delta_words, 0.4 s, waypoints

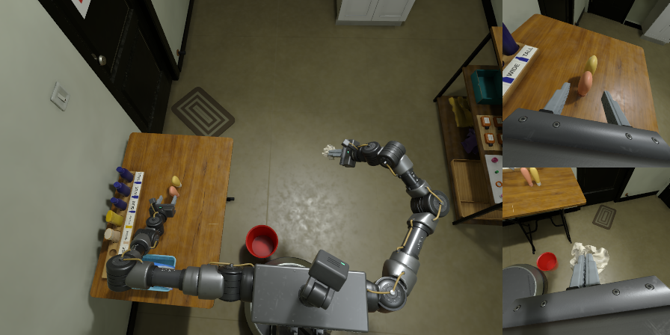R 286 1327 589, -62 71 34, 25 -24 94, 2. L -493 1515 448, 1 61 79, 100 0 -1, 60. Base. Camera 2344, -5 93 37, 100 5 0

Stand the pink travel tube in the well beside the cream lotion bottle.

R right 0 tipaway 0 close 1 L right 2 down 68 away 65 B500500500
